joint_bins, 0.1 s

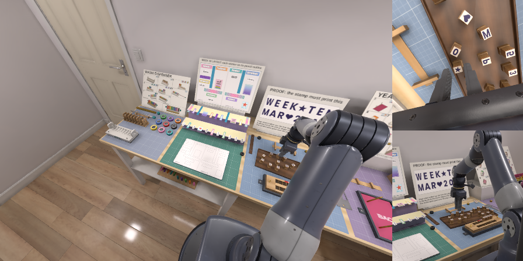R joints 14 52 67 1 60 -95, 592 -133 49, 1 1 -100, -99 16 -1, 24. Torso joints 465. Base. Camera 17 181 686, 65 24 -72, 35 -94 0

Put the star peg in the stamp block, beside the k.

128 130 129 128 126 128 56 128 128 128 128
